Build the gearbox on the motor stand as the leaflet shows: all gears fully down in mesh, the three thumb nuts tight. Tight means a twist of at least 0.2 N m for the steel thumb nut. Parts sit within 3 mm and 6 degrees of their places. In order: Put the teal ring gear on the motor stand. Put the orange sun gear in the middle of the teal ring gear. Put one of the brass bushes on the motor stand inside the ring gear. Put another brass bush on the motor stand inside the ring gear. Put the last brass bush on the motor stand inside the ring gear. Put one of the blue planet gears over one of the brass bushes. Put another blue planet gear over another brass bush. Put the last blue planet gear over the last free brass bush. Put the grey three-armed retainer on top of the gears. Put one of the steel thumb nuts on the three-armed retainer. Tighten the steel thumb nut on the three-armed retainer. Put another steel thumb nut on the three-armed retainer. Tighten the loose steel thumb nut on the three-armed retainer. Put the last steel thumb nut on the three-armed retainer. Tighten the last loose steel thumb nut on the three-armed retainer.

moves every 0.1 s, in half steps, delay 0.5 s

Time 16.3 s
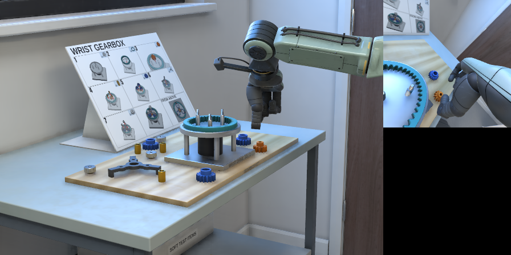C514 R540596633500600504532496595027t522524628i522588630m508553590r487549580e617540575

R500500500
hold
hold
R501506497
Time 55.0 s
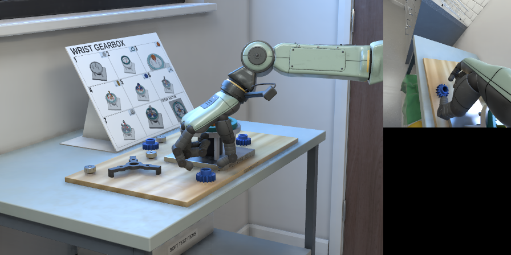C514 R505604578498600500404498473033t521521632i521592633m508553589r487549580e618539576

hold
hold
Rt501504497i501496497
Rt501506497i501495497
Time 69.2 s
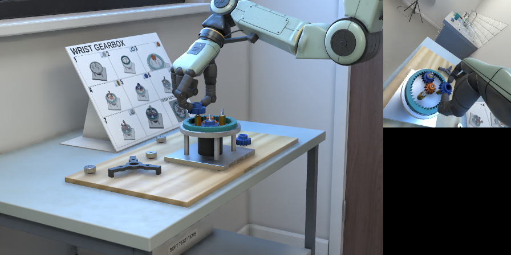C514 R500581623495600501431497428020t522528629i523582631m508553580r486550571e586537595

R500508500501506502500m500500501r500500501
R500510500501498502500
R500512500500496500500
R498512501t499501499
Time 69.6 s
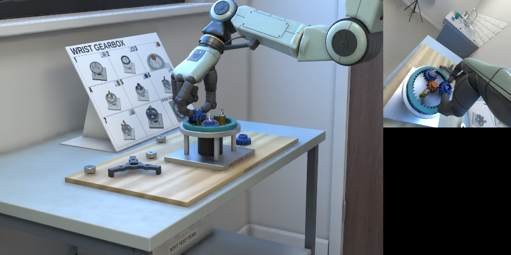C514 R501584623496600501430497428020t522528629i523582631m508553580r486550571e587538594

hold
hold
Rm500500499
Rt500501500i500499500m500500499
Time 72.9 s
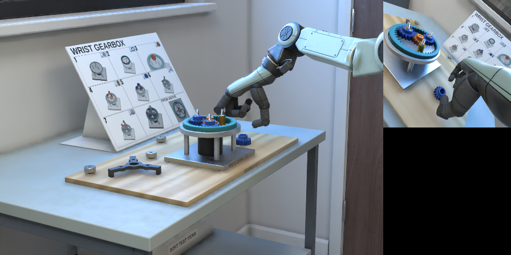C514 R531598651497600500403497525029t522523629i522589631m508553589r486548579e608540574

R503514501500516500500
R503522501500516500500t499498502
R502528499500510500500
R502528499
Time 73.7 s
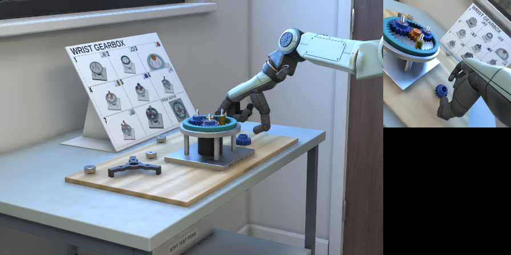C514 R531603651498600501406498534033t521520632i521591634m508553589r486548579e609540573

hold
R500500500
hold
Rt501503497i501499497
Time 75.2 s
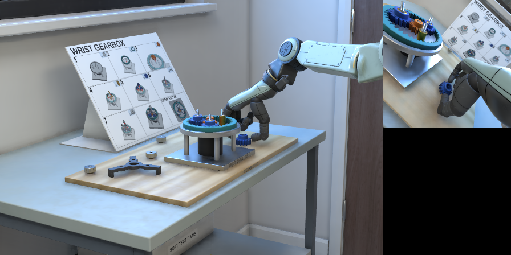C514 R532607651498600501406498535022t522527629i523583630m508553589r486548579e609540573

Rt501504499i501495498m500500496
R500500500i501494498m500500496r500500497
R500490500t500504499i501493498m500500496r500500497
R500476500500502500500m500500496r500500497
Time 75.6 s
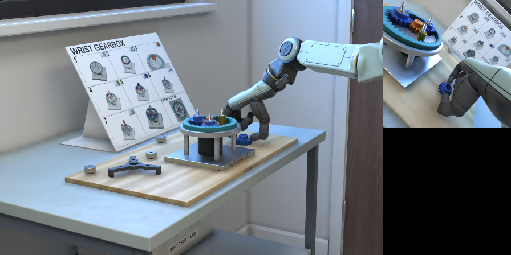C514 R532607651498600501406498535021t522528628i523582630m508553589r486548579e609540573

R500454500500510500500t499502499i500496499m500500496r500501497
R499438496500520500500
R495434491500532500500i501496498m500500499r500502499
R493438486500538500500i501495498r500501499
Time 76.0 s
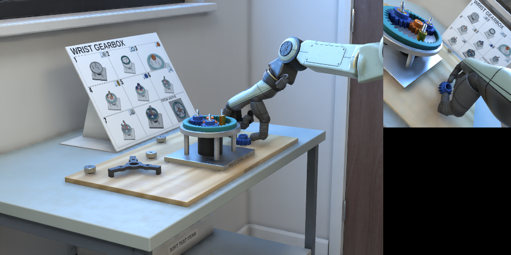C514 R532607651498600501406498535020t523529629i523583631m508553583r487549574e609540572

R488444479500538500500t500503499m500501500r500501499
R484454472500536500500i501494498m500501499r500501498
R481462464500536500500t500504498m500501498r500501498
R480466460500536500500t500505498i501493497r500501498
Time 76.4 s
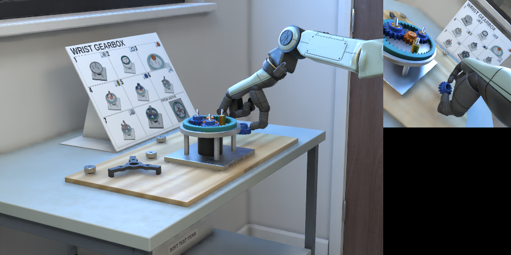C514 R531596650498600501411498545020t522529629i523582631m508553579r487550571e612540569

R477470457500536500500m500500498
R474472456498536501500
R473472452498538501500
R474474448497540499500
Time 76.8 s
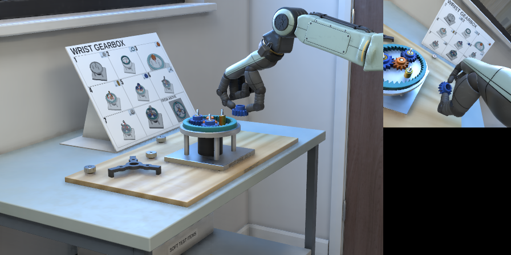C514 R529584645498600502428497569020t523528629i523582631m508554578r487551569e617539568

R471480447499540498500
R471490447499538498500
R478504461497528499500
R489516481497514499500
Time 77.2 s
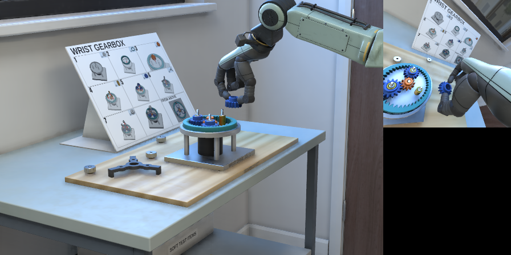C514 R524578635498600503450497586020t523528629i523582631m508554576r487552568e618539573

R498516494
R500508500t499504498i501494498
Rt499502499i501496499
R500500500498500501500m500500502r500499501
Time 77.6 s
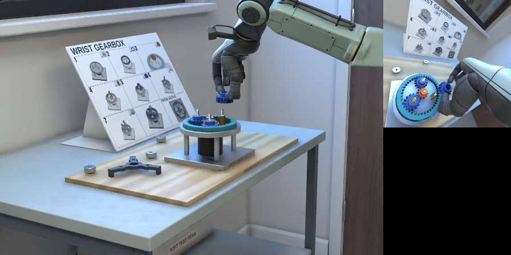C514 R518574624499600504477496597020t523528629i523582631m508554576r487552568e611540578

Rm500500503r500499502
R500500500m500499503r500499503
R500500500m500499503
hold
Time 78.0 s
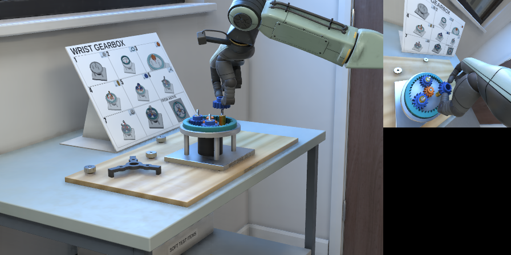C514 R517576623499600503480497598020t523528629i523582631m508554576r487552568e610540578

hold
R500502500500498500500
R502502499500494500500
R504504499500492500500
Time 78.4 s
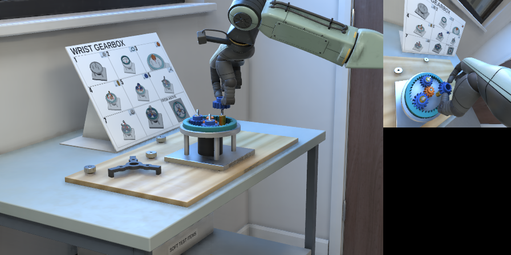C514 R517576623499600502481498598020t522528629i523582631m508553579r487551570e610540578

R503508501
R501516502
R500522500
R499524498
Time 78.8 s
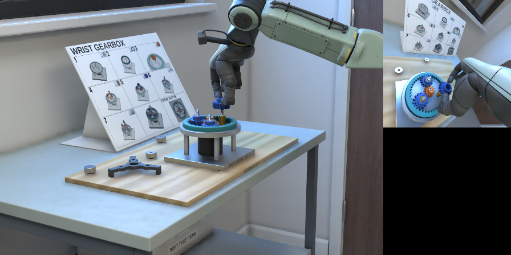C514 R517577623499600502478498598020t522528629i523582631m508553580r487551571e611540578

R499524498
R502526499
R501524502
R501518502
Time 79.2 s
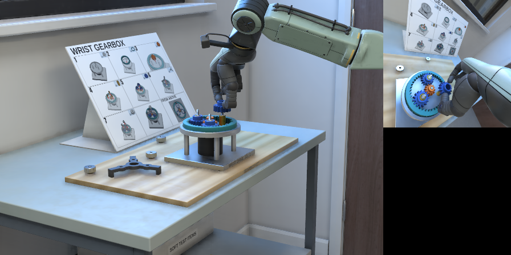C514 R518580623499600502476498597020t522528629i523582631m508553580r487551571e612540577

R500512500
R500506500
Rr500499501
Ri500496498
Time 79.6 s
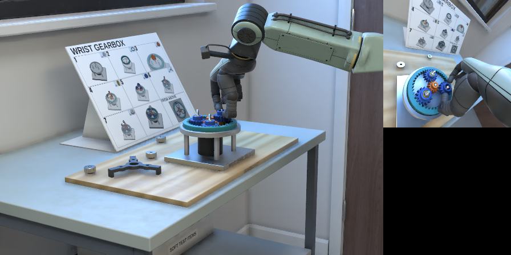C514 R518585623499600502476498597020t522528629i523582631m508553580r487551571e613540577

Rt500503498i500495498m500501499r500500499
Rm500501498r500501498
Rt500501499i501498499m500500499r500500499
Rt500499500i501500500m500499501r500500501
R500500500i500501500
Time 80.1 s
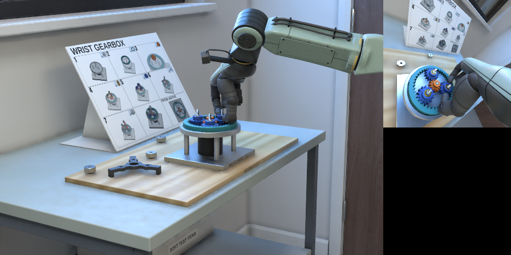C514 R518587623499600502476497597020t522528629i523582631m508553580r487550571e614540577

Rt500499500r500500501
Rt500498500i500502500
Rt500497500i500504500
Rt499495500i499508500m500500502r500499502
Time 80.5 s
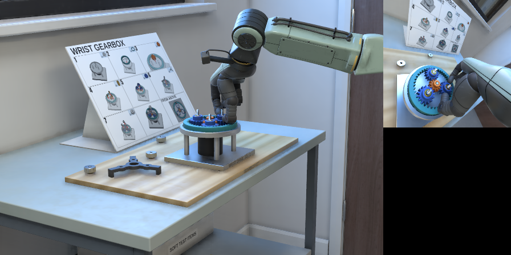C514 R518587623499600502476497597020t522528629i523582630m508553579r487550570e614540577

Ri498508500m500500505r500499505
Rt500498499i499507500m500500507r500499506
Ri499504500m500500506r500499505
R500486500t500501500
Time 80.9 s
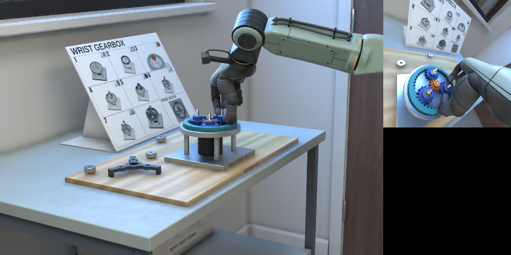C514 R518587623499600502476498597023t522526629i523584630m508552580r487550571e614540577

R500468500i499501501m500500502r500500502
R488450496500498500500i500498500
R474442486500494500500i500497500
R446464472499488498500
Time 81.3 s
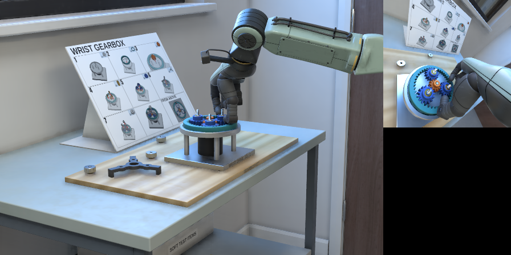C514 R517587622499600502476498597030t522522628i522592630m508552587r487549578e614540577

R420500458499482498500
R405524450500478500500i500499500
R400534448500478500500
R400536448500478500500
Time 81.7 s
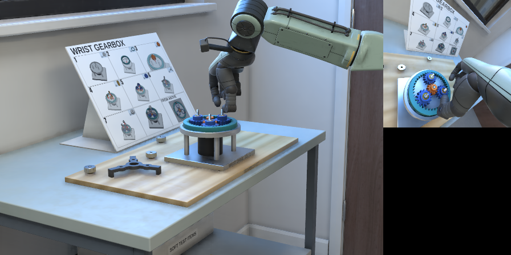C514 R515577621498600502475497597029t522523629i522591630m508552589r487549579e610540578

R401536447499476503500
R404538449499476503500
R406540450499478503500
R422542459499482503500
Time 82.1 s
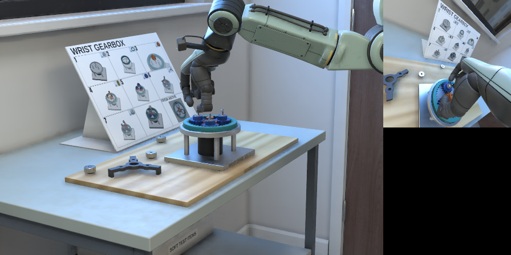C514 R495580611500600503460497592029t522523629i522590630m508552589r487549579e596540579

R443544471499486503500
R469538483499490503500
R489528493
R497516499
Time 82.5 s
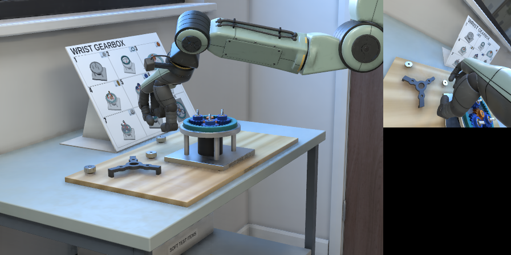C514 R474589600500600503445498584029t522523629i522590630m508552589r487549579e581537578

hold
hold
R500500500500500500500
hold
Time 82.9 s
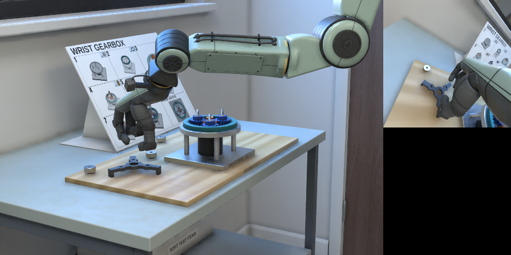C514 R466597595499600502439498579029t522523629i522590630m508552589r487549579e574536577

R500500500
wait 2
R500506500t500499500
R500514500
R498522501
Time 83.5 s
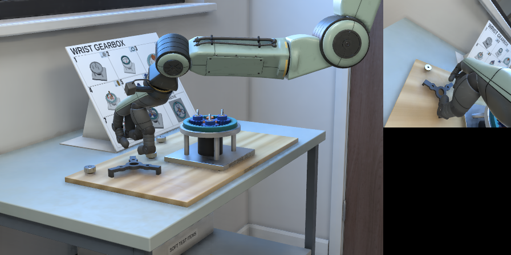C514 R466598595499600502439497579029t522523629i522590630m508552589r487549579e574536577

R498526501
R500526500
R502524499
R500516500
R500508500
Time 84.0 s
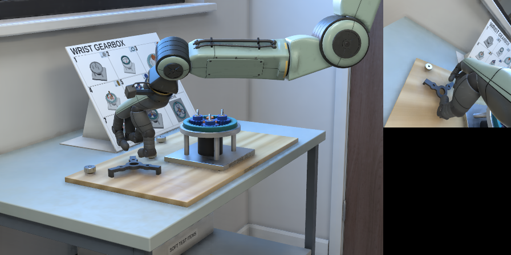C514 R466600595499600502439498579029t521522629i522590630m508552589r487549579e574535577

hold
hold
R500500500
hold
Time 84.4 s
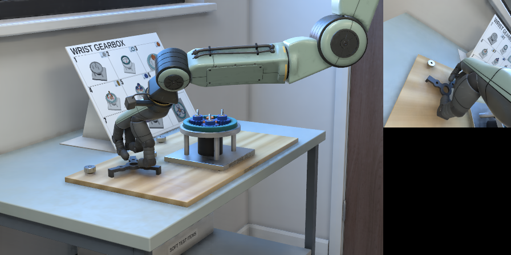C514 R465606595499600502439498579029t521522629i522590630m508552589r487549579e573535577

Rt500502500i500498500
R500500500500498500500t501505500i501495500
hold
Ri501495500
Rt500504499i500495500
Ri500495500
Rt500503500i500495500
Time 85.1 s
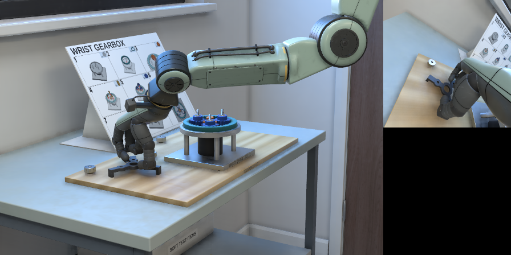C514 R465606595499600502439497579028t522523629i522588630m508552589r487549579e573535577

Rt500501500i500498500
Rt500500499i500498499
Rt500502499i500496498m500500497r500500497
Rt501504499i501495498m500500496
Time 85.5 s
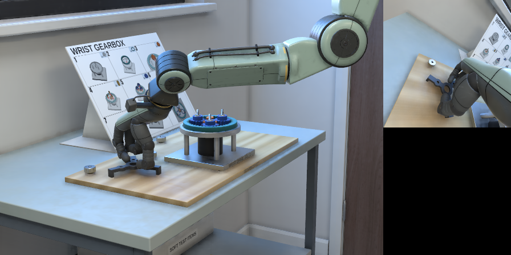C514 R465606595499600502438497579019t522529629i523582630m508552589r487549579e573535577

Rr500500496
Rt500504499m500500496r500500497
R500500500t500502499i501496499m500500496r500500497
R500490500m500500496r500500497
R500476500m500501497r500501497
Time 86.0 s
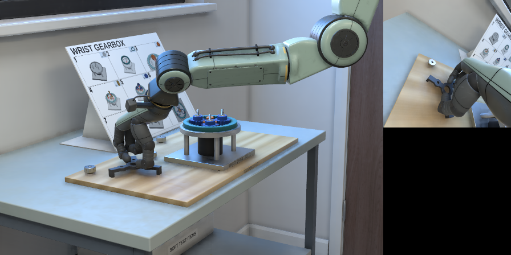C514 R465606595499600502438497579018t522530629i523581631m508552587r487549577e573535577

R500454500500496500500
R503432501500488500500
R506412504500476500500
R513402508500466500500i500495498
